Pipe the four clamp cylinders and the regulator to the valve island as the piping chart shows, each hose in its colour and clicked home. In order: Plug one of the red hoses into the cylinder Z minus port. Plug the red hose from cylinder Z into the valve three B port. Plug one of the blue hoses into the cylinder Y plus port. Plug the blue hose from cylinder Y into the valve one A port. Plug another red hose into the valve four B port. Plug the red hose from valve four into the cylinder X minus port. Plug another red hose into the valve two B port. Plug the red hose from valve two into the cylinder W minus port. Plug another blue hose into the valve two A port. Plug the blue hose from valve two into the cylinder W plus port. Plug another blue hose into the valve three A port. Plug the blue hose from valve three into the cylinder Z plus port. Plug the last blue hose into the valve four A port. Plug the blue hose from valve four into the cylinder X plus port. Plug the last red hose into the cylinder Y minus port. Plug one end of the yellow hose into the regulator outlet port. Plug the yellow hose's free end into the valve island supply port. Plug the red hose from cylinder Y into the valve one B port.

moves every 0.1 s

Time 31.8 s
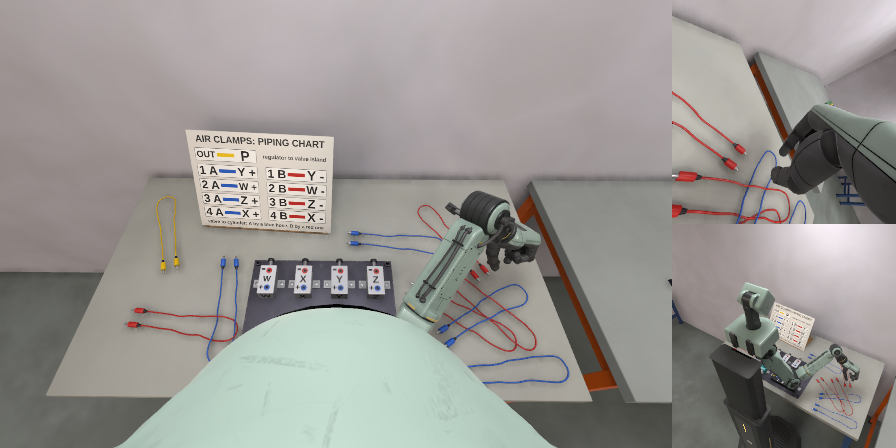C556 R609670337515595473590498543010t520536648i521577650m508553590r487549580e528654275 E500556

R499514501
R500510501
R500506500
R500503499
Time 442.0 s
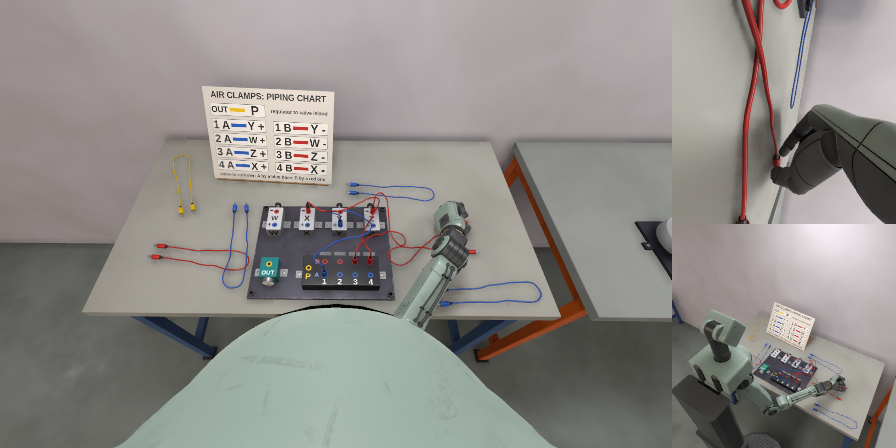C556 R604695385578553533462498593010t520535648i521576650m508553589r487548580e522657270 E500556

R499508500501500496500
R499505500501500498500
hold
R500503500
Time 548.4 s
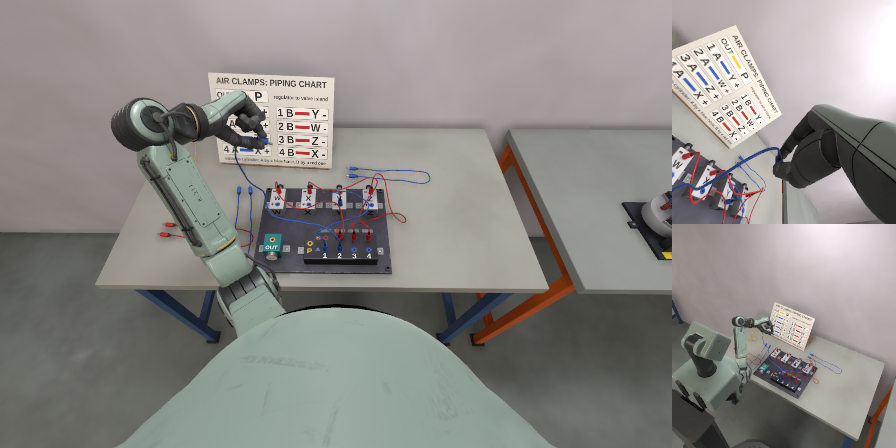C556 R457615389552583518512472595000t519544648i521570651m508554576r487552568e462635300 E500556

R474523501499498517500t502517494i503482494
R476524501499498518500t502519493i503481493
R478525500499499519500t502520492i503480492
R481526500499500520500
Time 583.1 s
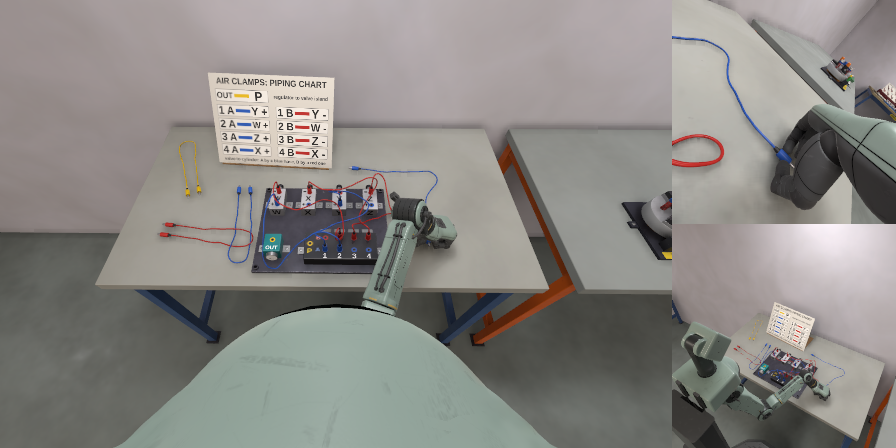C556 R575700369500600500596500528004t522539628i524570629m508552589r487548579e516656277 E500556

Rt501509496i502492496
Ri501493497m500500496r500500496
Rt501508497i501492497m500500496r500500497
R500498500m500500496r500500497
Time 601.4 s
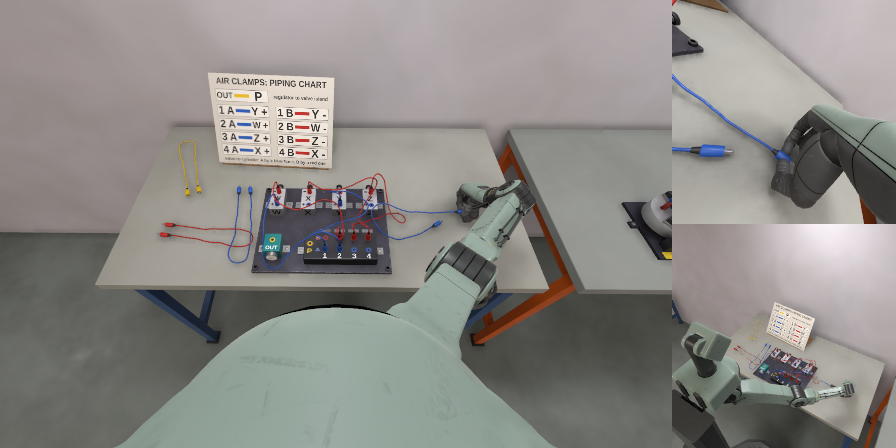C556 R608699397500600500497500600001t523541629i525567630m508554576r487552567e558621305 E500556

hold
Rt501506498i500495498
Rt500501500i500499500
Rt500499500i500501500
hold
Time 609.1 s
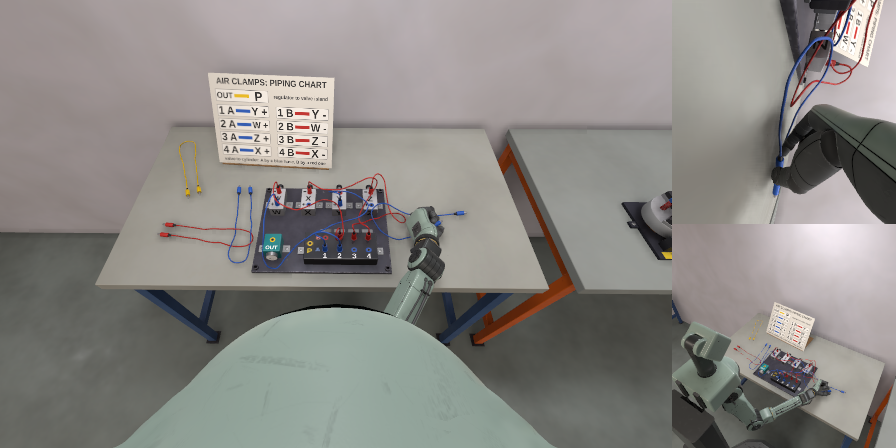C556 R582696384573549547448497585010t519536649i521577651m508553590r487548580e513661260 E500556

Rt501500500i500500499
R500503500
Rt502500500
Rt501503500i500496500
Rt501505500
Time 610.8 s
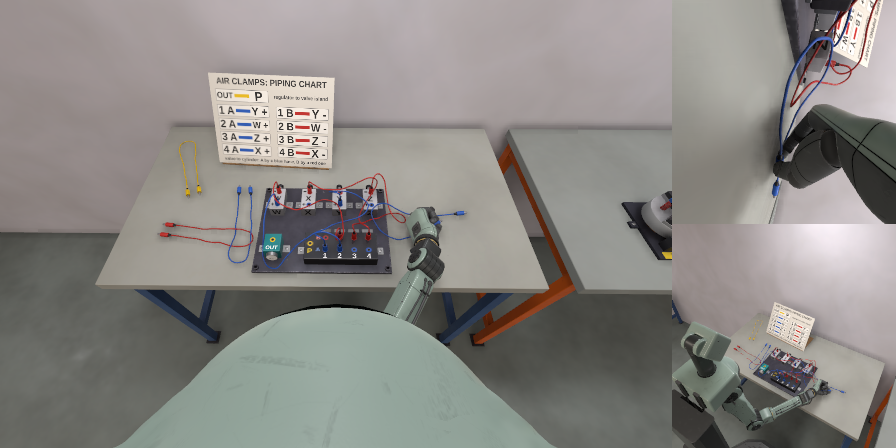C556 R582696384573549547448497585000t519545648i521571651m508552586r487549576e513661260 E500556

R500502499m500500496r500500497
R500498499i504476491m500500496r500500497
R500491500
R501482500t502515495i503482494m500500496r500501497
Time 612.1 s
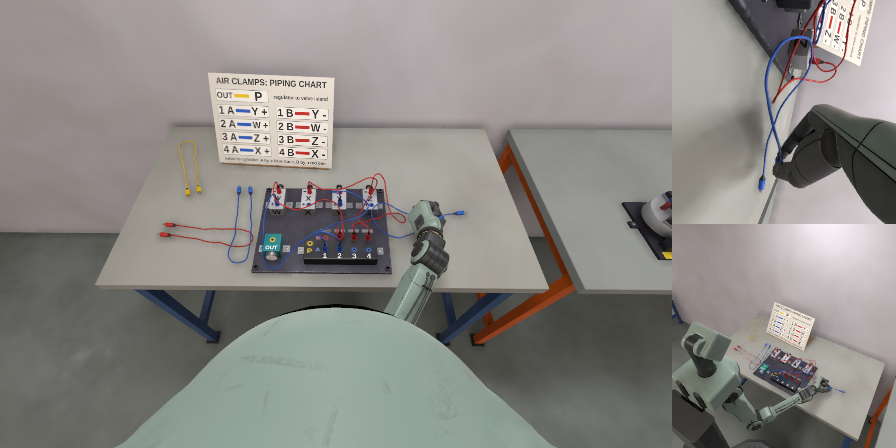C556 R582688384573550547448497585000t519543649i521570651m508554576r487552567e513661260 E500556

R499497500500501500500
R498494500500503501500
R497491499499505501500
R495487498499507502500
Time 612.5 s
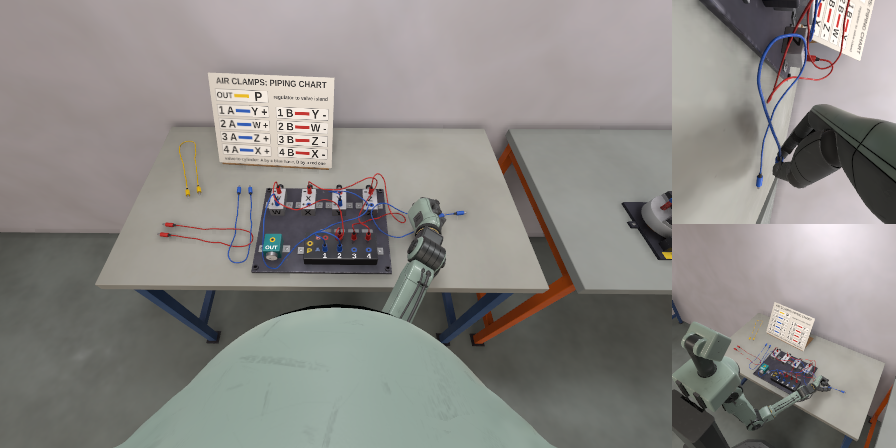C556 R581684383575551542453497588000t519543649i521570651m508554576r487552567e512661260 E500556

R493483498499508503500
R492480498499510503500
R490477497498513504500
R488476496498515506500t502511496i502489496
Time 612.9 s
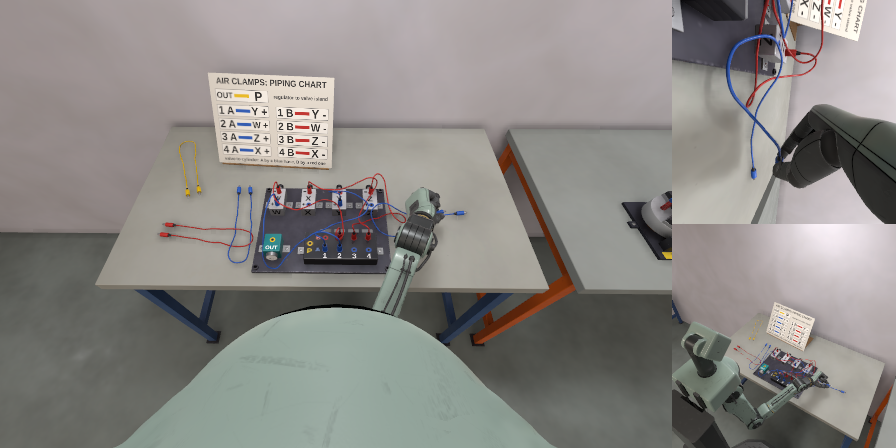C556 R577675381578557528469497595000t519543649i521570651m508554576r487552567e511661261 E500556

R487476495498517507500t502513496i502487496
R487478494498517508500t502515495i502485495
R487479494499517509500t502517494i502483494
R486481494499518510500t502519494i503481493
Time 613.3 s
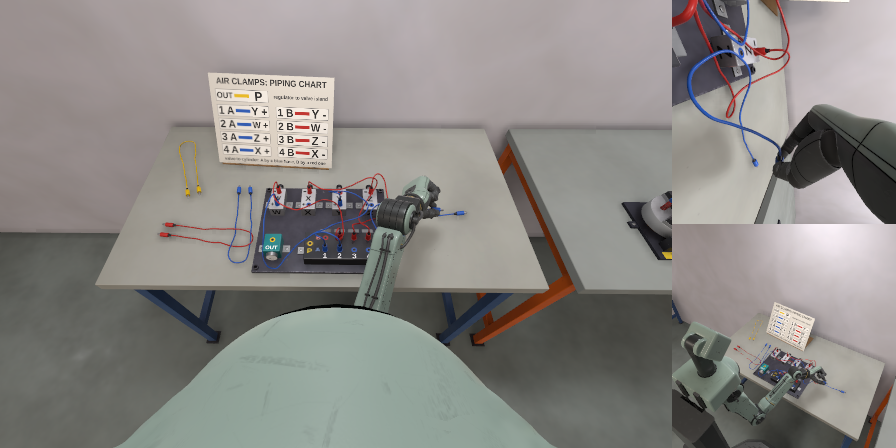C556 R571666377574567507495496600000t519543648i521570651m508554576r487552567e511659267 E500556

R485484493499518511500t503521493i504479492
R485485493500518512500t503521492i504478491
R485485493501518511500
R485486492501517511500
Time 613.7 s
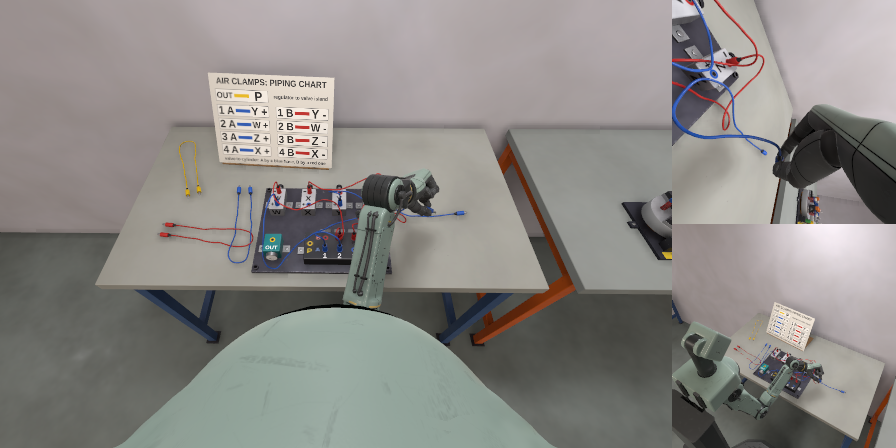C556 R565660374563577491519496598000t520544648i522570651m508554576r487552567e510657276 E500556

R485487492502517512500
R485488492503517512500
R485490491504516512500
R485491491505515513500
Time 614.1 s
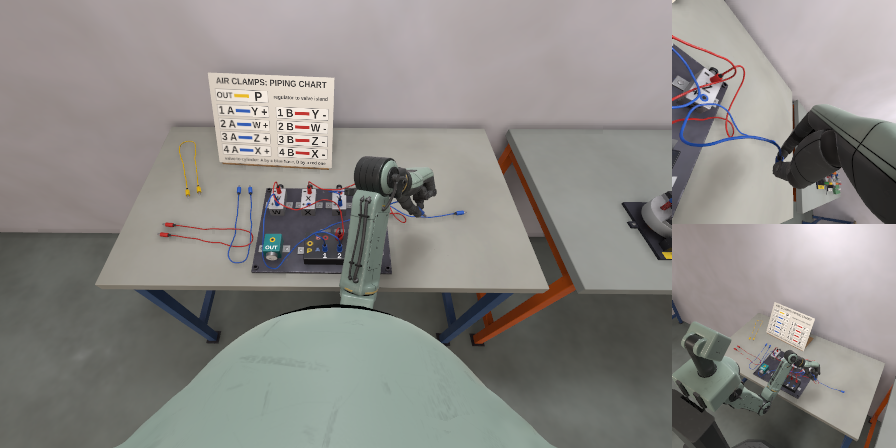C556 R558656369544588482545496589000t520544648i521570651m508554576r487552567e510655282 E500556

R485493491506514513500
R484495491507514513500
R484496491508514513500
R484497491509513513500
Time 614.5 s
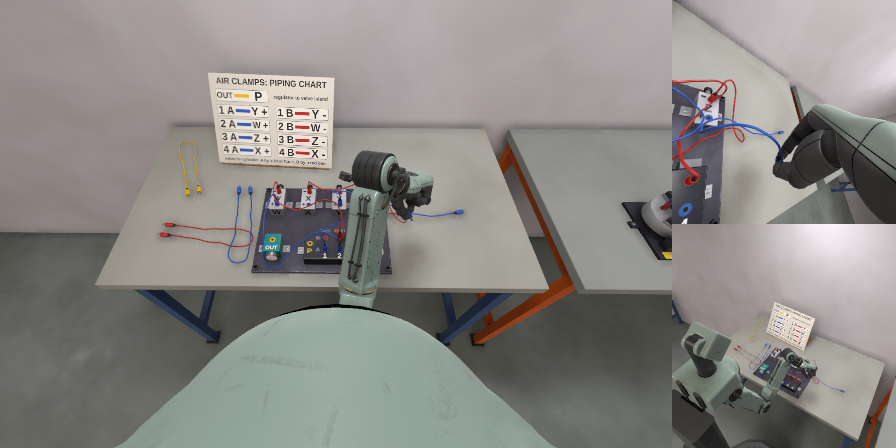C556 R549653365519597488566496575000t520544648i521570651m508554576r487552567e510654283 E500556

R484499490510513513500
R484499489511513512500
R484500488511512511500t502518494i503481493m500501500
R483501487511511511500t502512496i502488496
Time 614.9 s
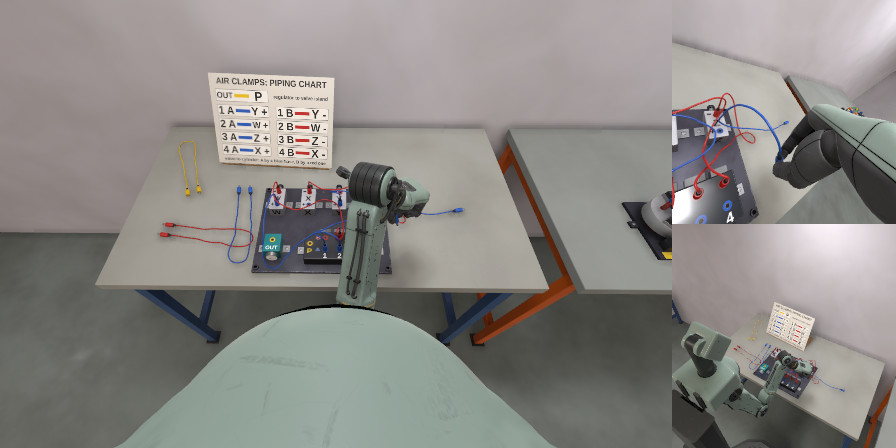C556 R542653361502600501578497562000t520544648i521570651m508554576r487552567e509656278 E500556

R482504485512511510500t502510497i502490497
R481506484512510510500i502489497
R481508482512508510500
R482510481512507509500t501510497
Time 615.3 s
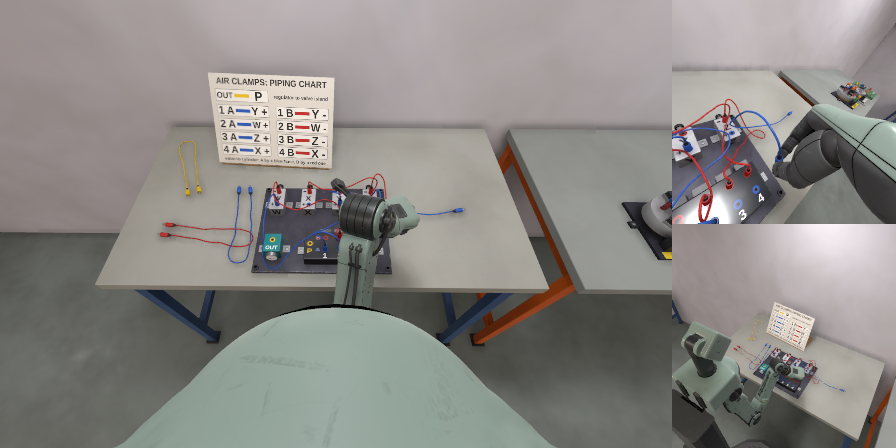C556 R532656354487596523588500548000t520543648i522571651m508554576r487552567e506660263 E500556

R482512482512505508500t501511497i502487496
R483515484510504508500t500510497i501488496
R485516488509503507500t501512497i502487496
R486516492507502506500t501511497i502489497
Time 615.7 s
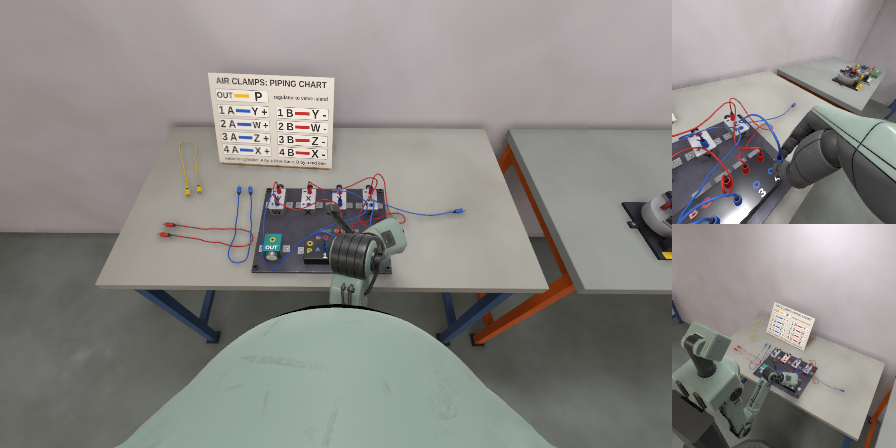C556 R524662348479590538590503543000t520543649i521570651m508554576r487552567e503662242 E500556

R489515495505502504500i502489497
R492514498504502503500
R494512501
R496509503501500500500
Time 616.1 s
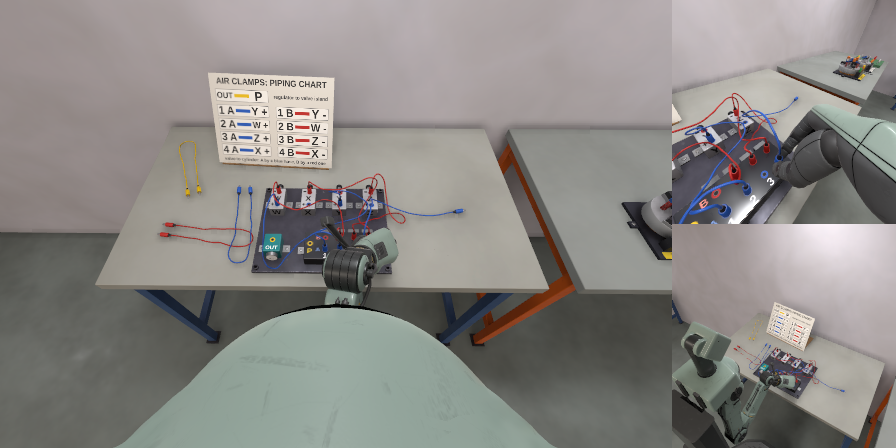C556 R520668348476587543591504541000t520543649i522571651m508554576r487552567e503662233 E500556

R498506504
R499504503
R500502501
hold
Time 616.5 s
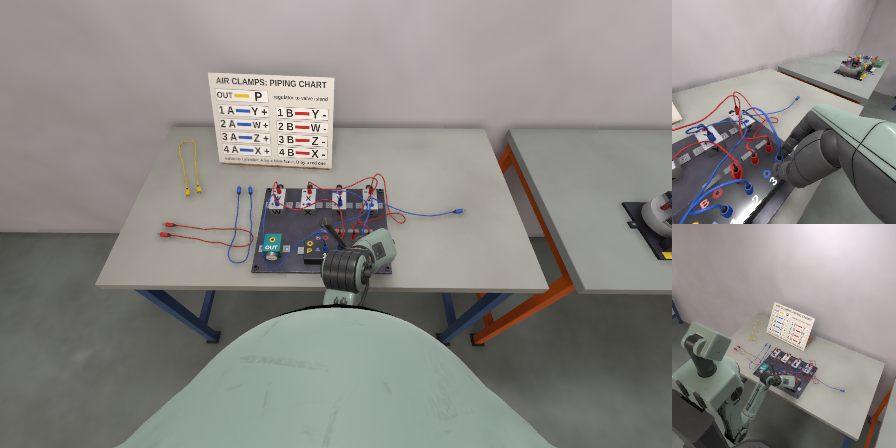C556 R520669349477587543591504541000t520543649i522571651m508554576r487552567e503662233 E500556

hold
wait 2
R499500501
R498502502
R497505505501500498500
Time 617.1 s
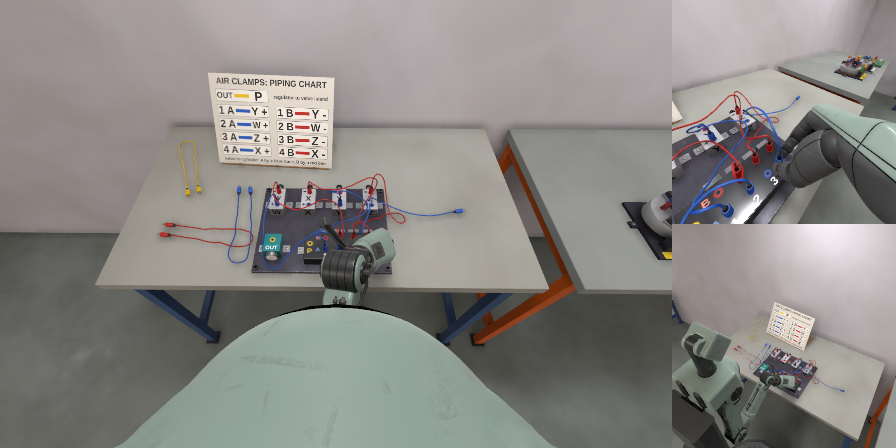C556 R520670350477587544591503541000t520543649i522571651m508554576r487552567e503662233 E500556

R494510508501500497500
R492514510501500496500
R494514509501500496500
R496513506
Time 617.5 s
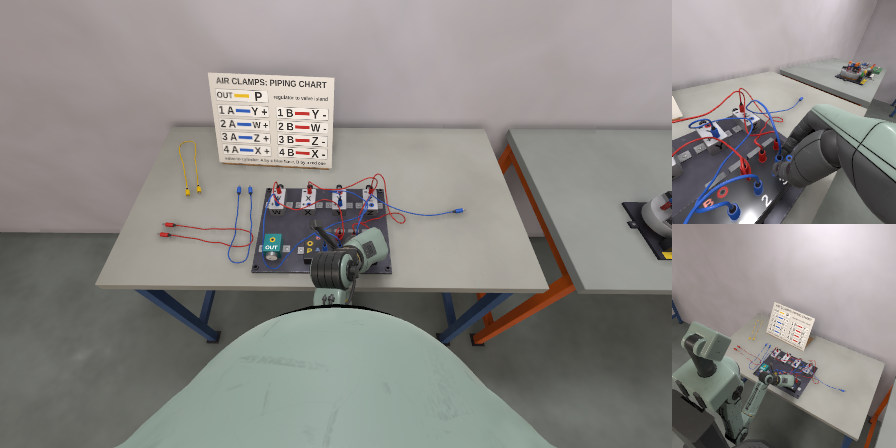C556 R517676354482588544591498541000t520543649i522571651m508554576r487552567e504662233 E500556

R498509502
R499506500
hold
hold
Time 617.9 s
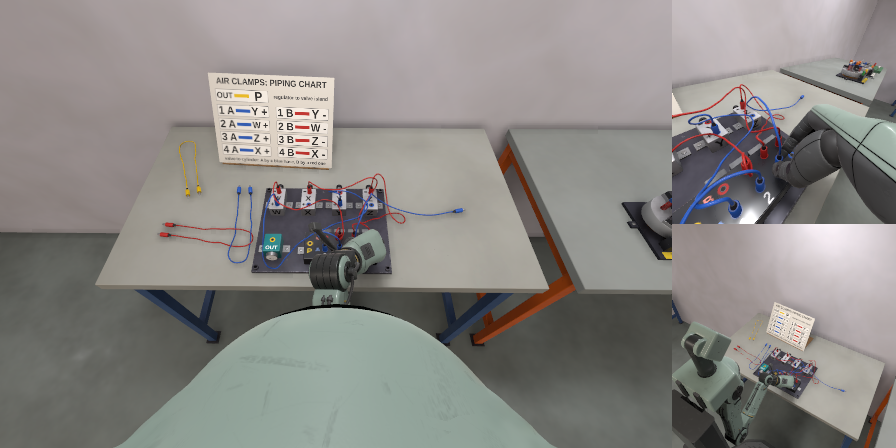C556 R517678354482588545591498541000t520543649i522571651m508554576r487552567e504661232 E500556

hold
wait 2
R501501500500500499500
R501502500500499498500
R501502500
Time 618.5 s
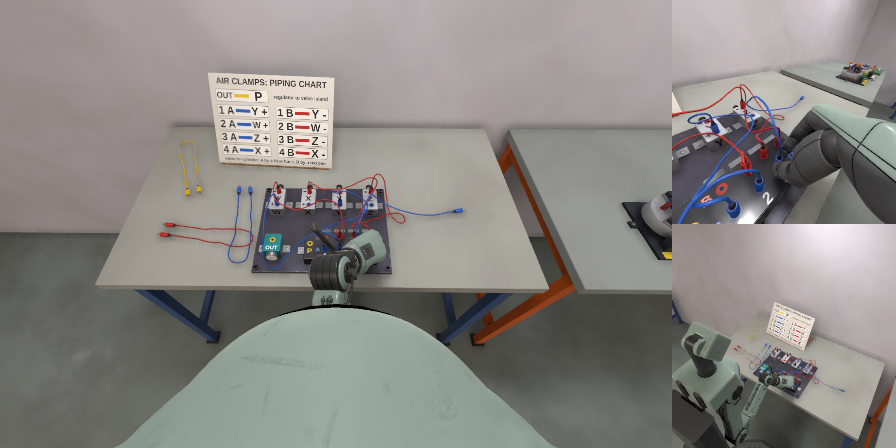C556 R517679354483588544591496542000t520543649i522571651m508554576r487552567e504661232 E500556

R500503500
R500503500
R500503500
R500503500
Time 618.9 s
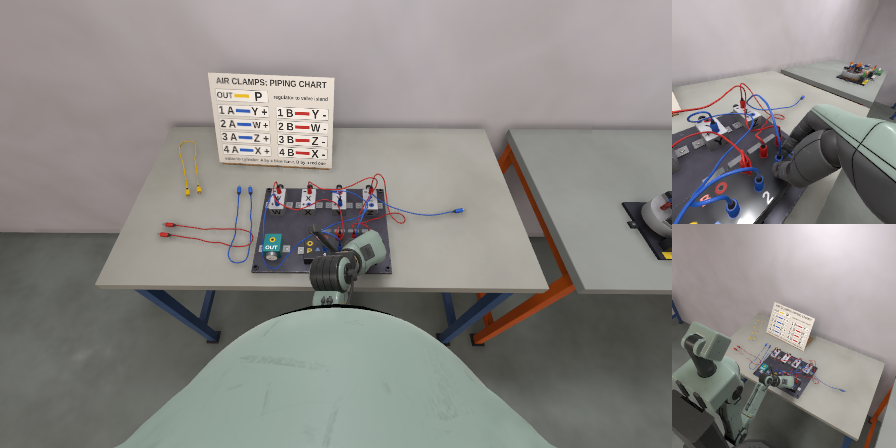C556 R517680354483588545591496542000t520543649i522571651m508554576r487552567e504661231 E500556

hold
R500502500t500512496i502486496
Rt500515495i502484495
Rt501517495i503482494
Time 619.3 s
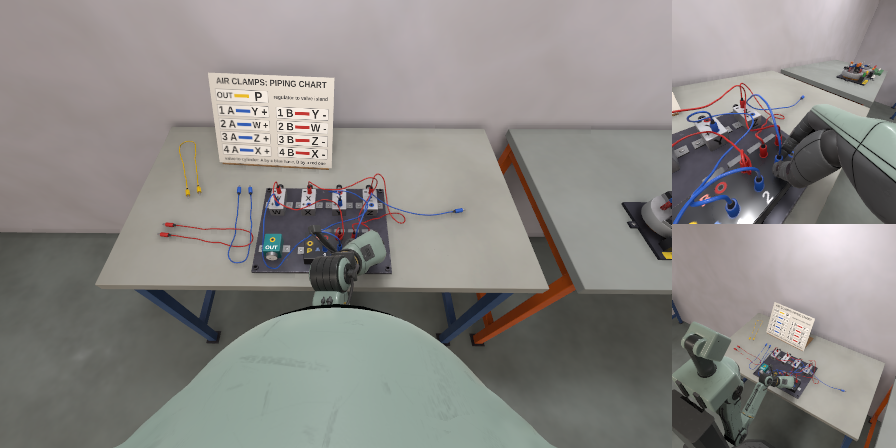C556 R517680354483588545591496542000t520544649i521570651m508554576r487552567e504661231 E500556

Rt501518494i503480493
Rt502520493i504479492
Rt501521492i503477491
hold
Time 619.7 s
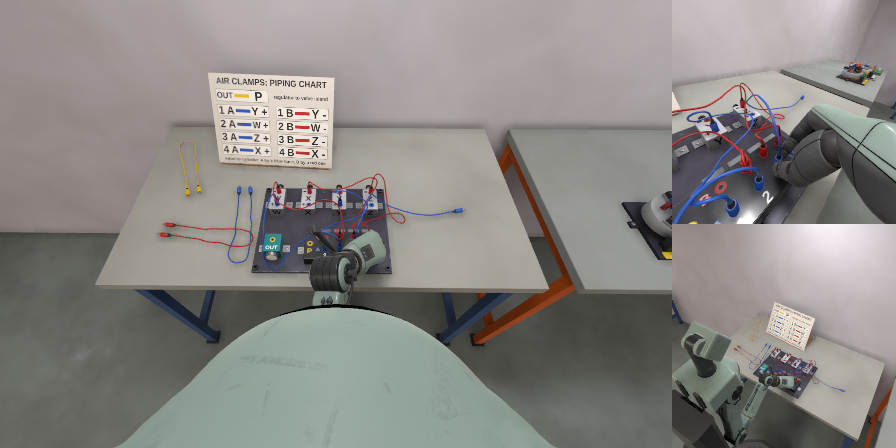C556 R517680354483588545591496542000t520544649i521570651m508554576r487552567e504661231 E500556

R500502500i503478491
R500503500
R500504500
R500505500
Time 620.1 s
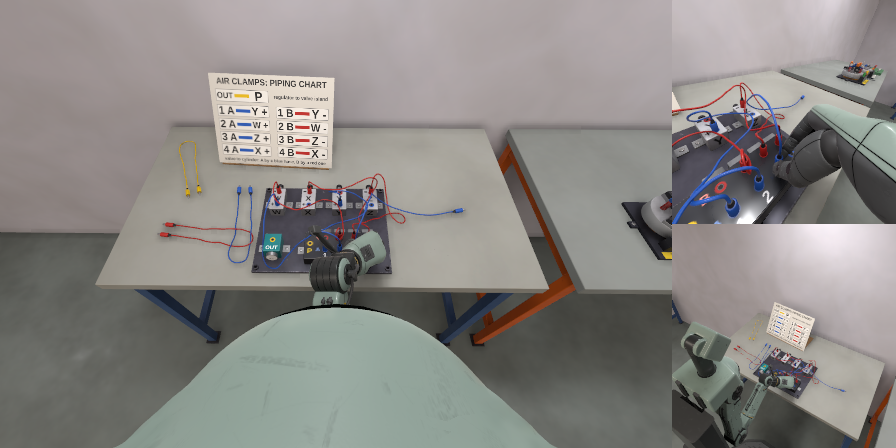C556 R517680354483588545591496542000t520544648i521570651m508554576r487552567e504661231 E500556

R500506500
R500506500
hold
hold
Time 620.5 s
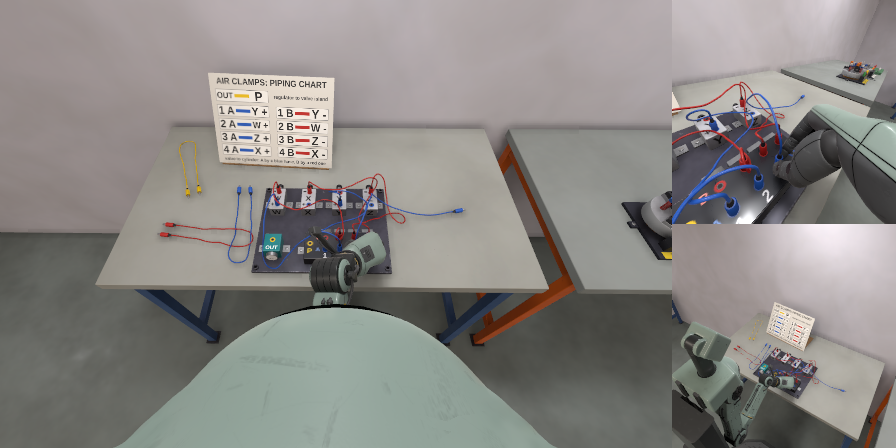C556 R517681354483588545591496542000t520544648i521570651m508554576r487552567e504661231 E500556

hold
R500505500
hold
R500505500
R500506501
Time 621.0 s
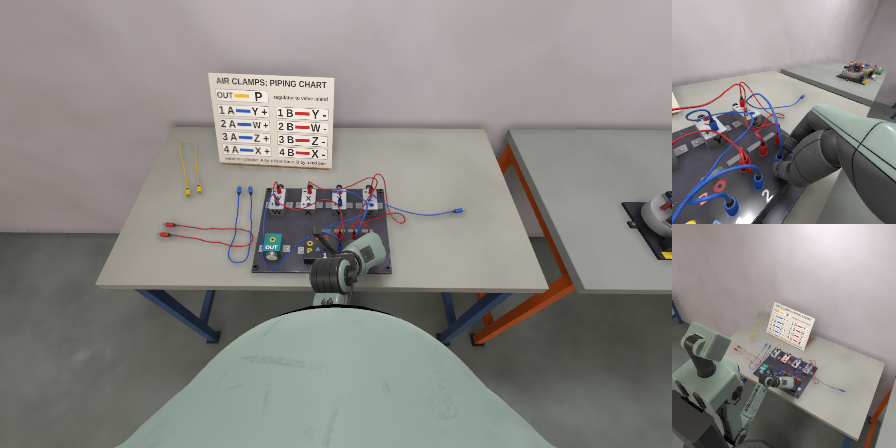C556 R517681354483588545591496542000t520545648i521570651m508554576r487552567e504661231 E500556

hold
hold
hold
R500503501t500510497i502489497
R500500501t500501500i500499500
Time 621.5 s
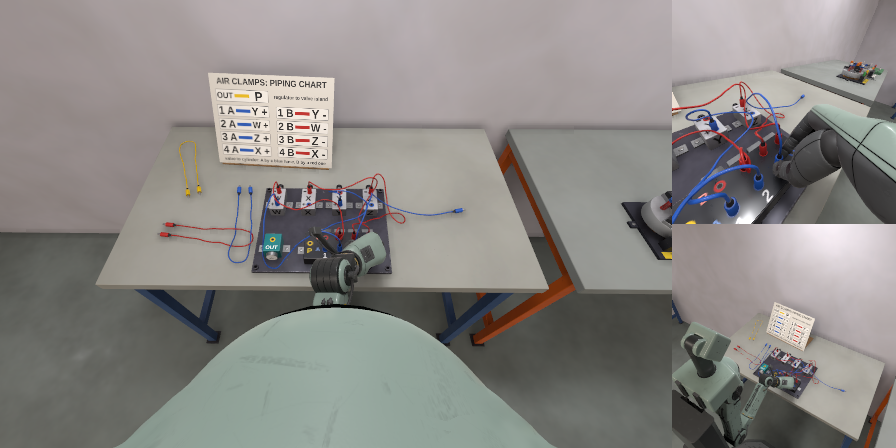C556 R517681354483588545591496542000t520544648i521570651m508554576r487552567e504661231 E500556

R500500501t500499500i500501500
hold
R500500501t500499499i500500499
R500498502i500501500
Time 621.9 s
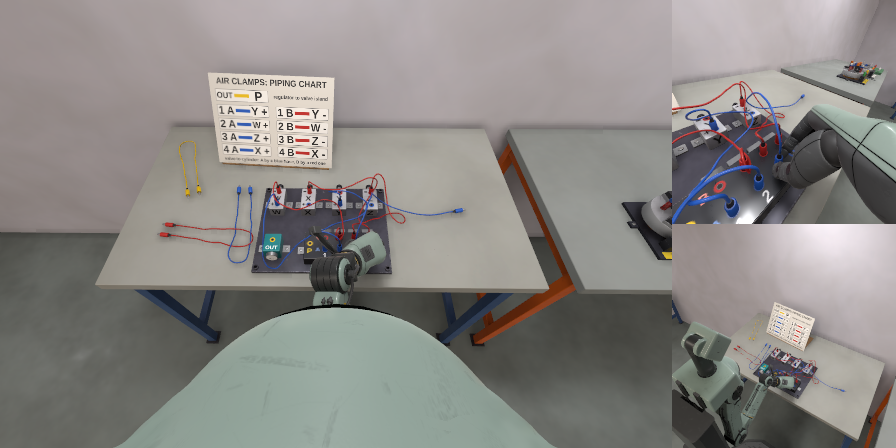C556 R517681354483588544591496542002t520542649i521572651m508554576r487552567e504661231 E500556

R499498502t500496500i499504500
R499498502i499504500
hold
Rt500499500i500500499m500498504r500498505
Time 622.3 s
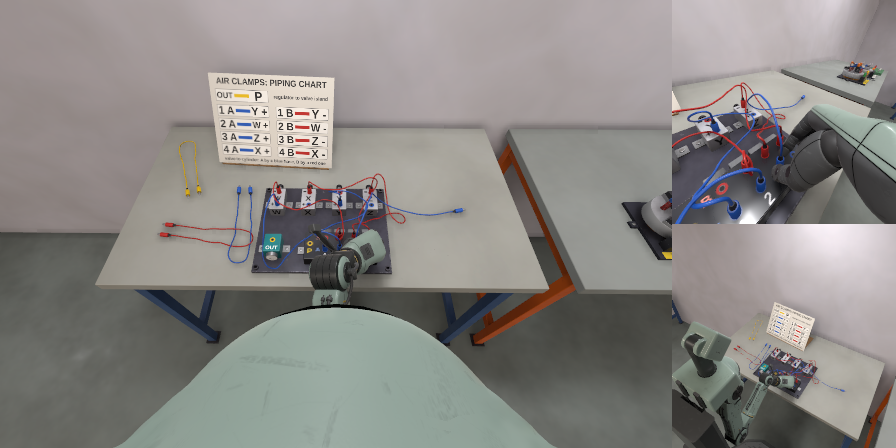C556 R517680355483588544591496542007t520539649i521576651m508554576r487552567e504661232 E500556

Rm500499504r500498506
Ri500498499m500500507r500499506
Rt500501500i500498500m500500511r500499509
Rt500504500i501496500
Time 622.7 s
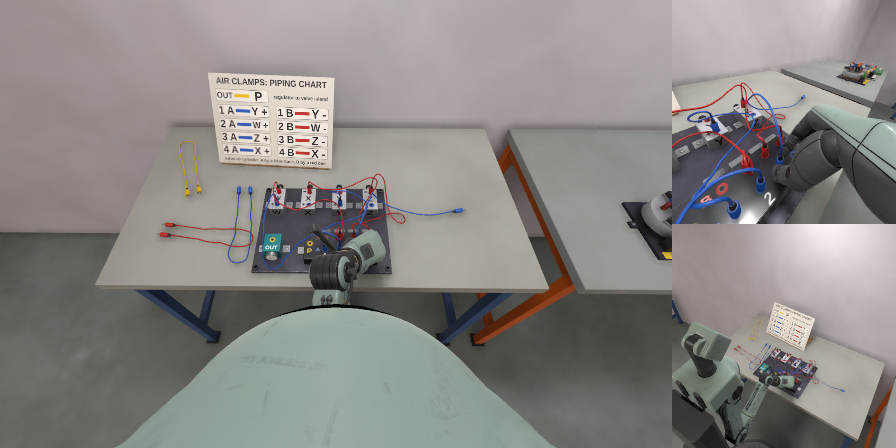C556 R517680355483588544591496542006t520539648i521574650m508553583r487549575e504661232 E500556

R500500501i501496500r500499505
Rt500504500i501495500
Rt499500500i500499500
R500500500t501512496i502488496m500500498r500500498
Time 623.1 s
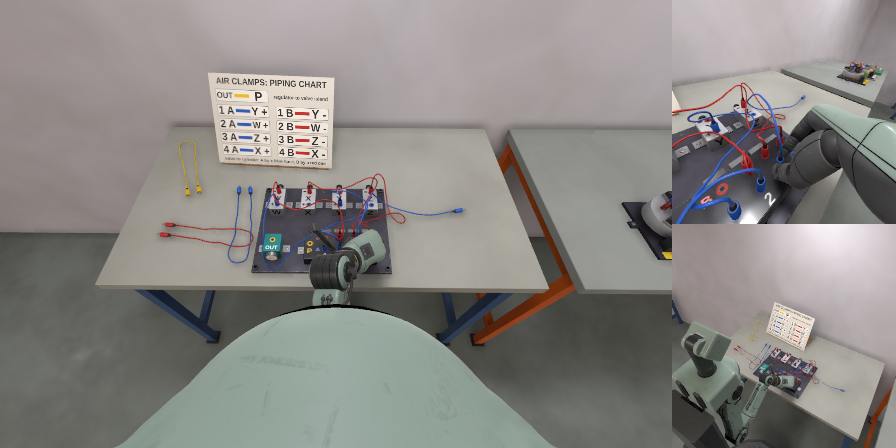C556 R517680355483588544591496542002t520541649i522571651m508553589r487549580e504661232 E500556

Rt503525490i504476489m500499496r500500496
Rt504534485i506468484
R500501499t504532486i506469485m500500496r500500496
R500502499t504532486m500500496r500500497
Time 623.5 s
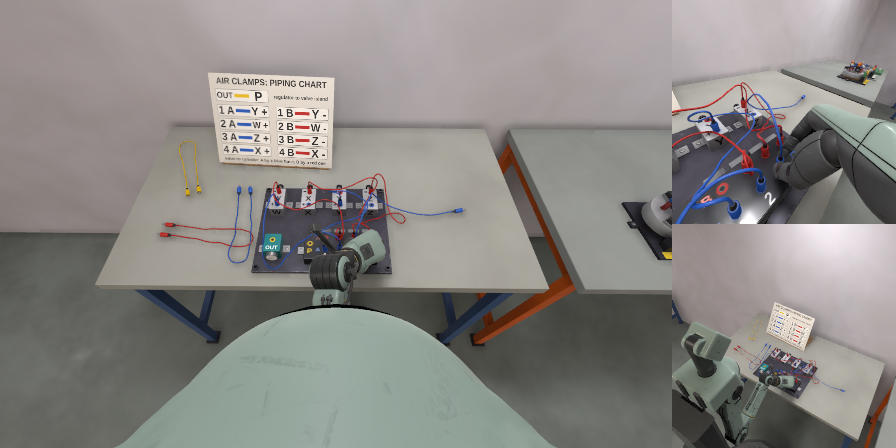C556 R517680355483588544591496542000t519543648i522569649m508552585r487549576e504661232 E500556

R500504499t504526489i505475489m500500496r500500497
R500507499t504526490m500500496r500500497
R500510500t504529488i506472487m500500496r500501497
R500511500t504532486i506469485m500500496r500501497
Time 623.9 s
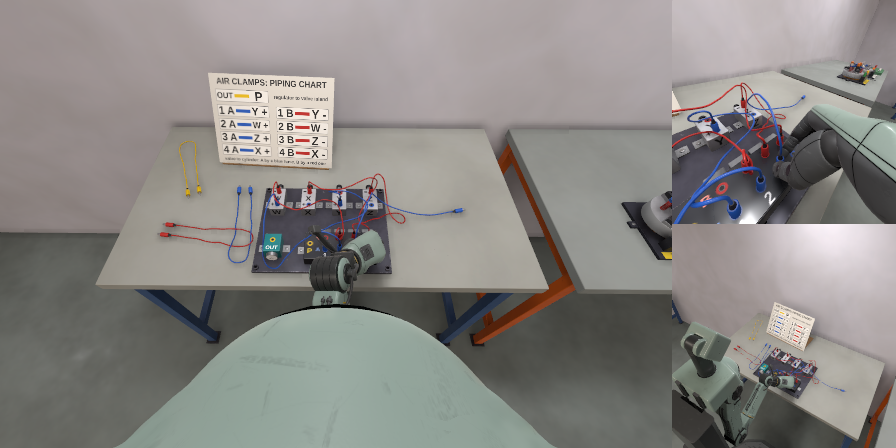C556 R517681355483587545591496542000t520543648i521569649m508553581r487549572e504661232 E500556

R500511499m500500497r500501497
Rm500501497r500501497
R500510500
hold
Rr499501499
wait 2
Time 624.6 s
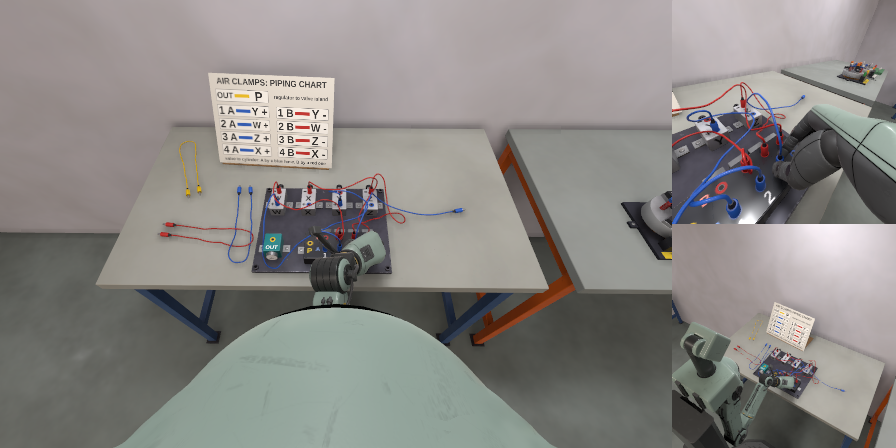C556 R517681355483587546591496542000t521544648i522569649m509554576r486551567e504661231 E500556

R500510500
R500511499
R501512499
R501509499
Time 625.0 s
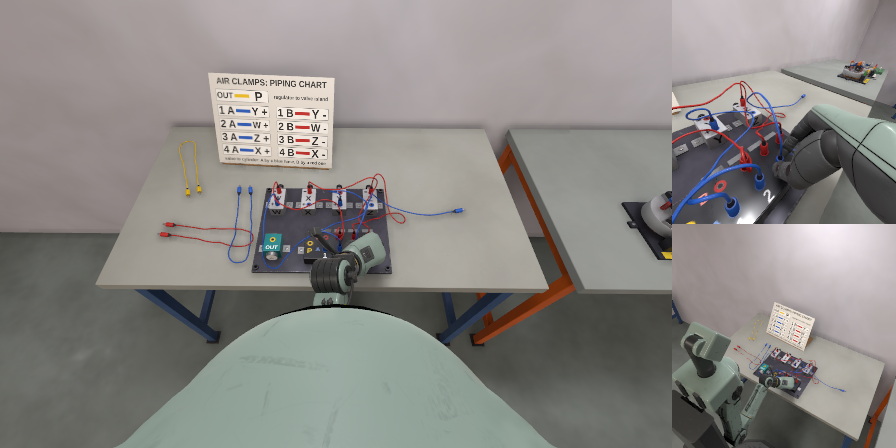C556 R517682355483587546591496542000t521543648i522569649m509554576r486551567e504661231 E500556

hold
hold
hold
R500504500t501517494i502483494
R500499501t499500500i500499500
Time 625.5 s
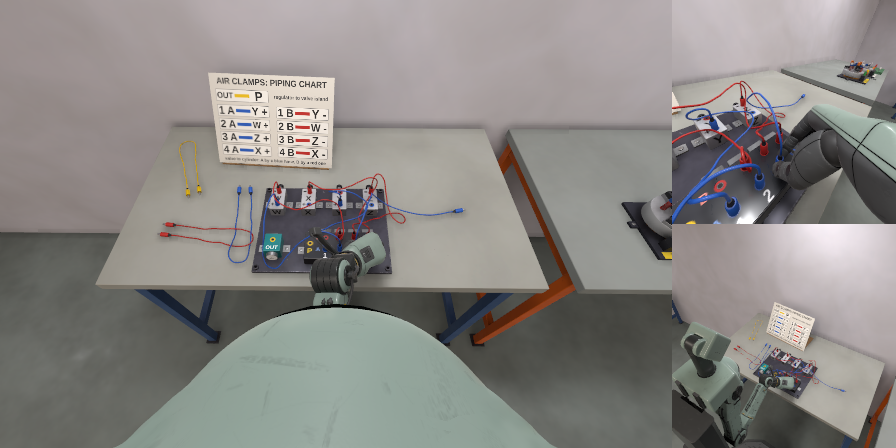C556 R517682355483588545591496542000t520543648i522570650m509554576r486551567e504661230 E500556

R500499501t500499500i500501500
R500499500
R500498499t501500500i500501500
R501495498
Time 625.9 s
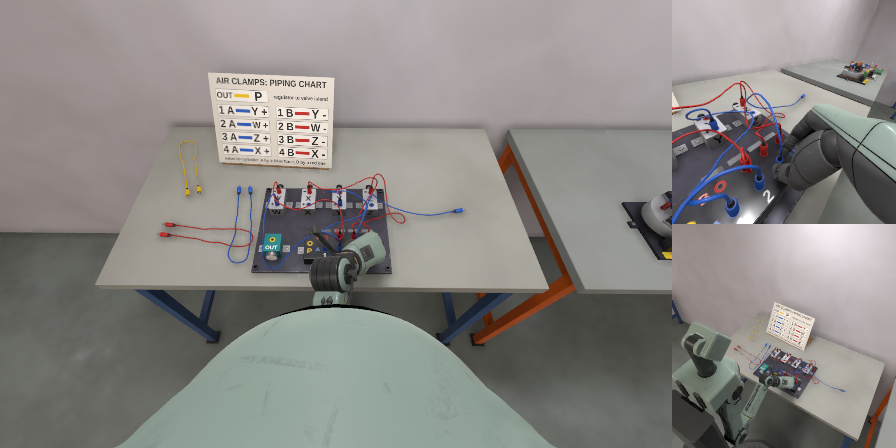C556 R517681354483588544591496542003t520541648i522572650m509554576r486551567e504661231 E500556

R502489496t501496500i500504500m500500501r500500501
R503483493t500494500i499506500m500498504r500498506
R504476491m500499509r501497508
R505470490t499497500m499499510r501497508
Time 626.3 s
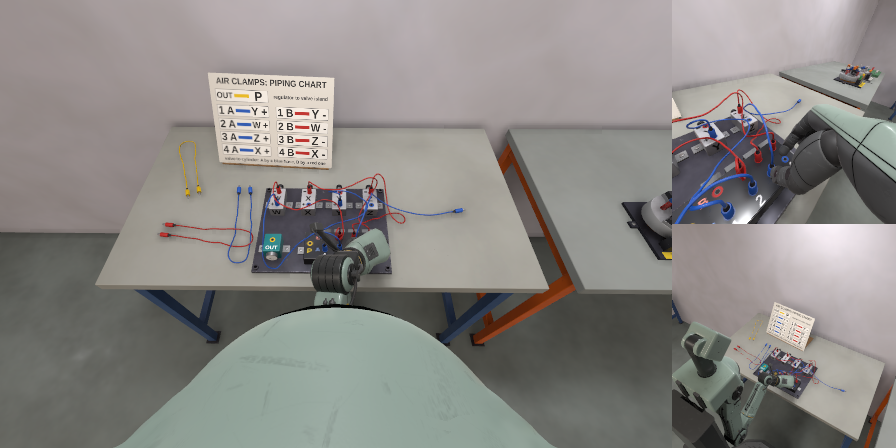C556 R519672351483588545591496542010t520535648i521577650m509552582r486549574e504661231 E500556

R505468490i499501500m500498505r501499506
R504471491m500500505r500500504
R503479493r500501503
R502486496m500501502r500500502
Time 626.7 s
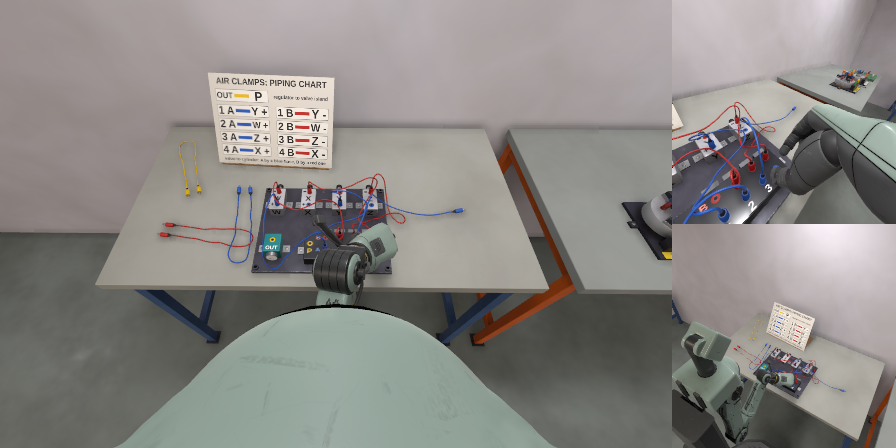C556 R520661347483588545591496542011t520535648i521578650m508551588r487548579e503662234 E500556

R501493498m499501501
hold
Rm500501501
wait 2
R503500503499499499500t500501500i500498500
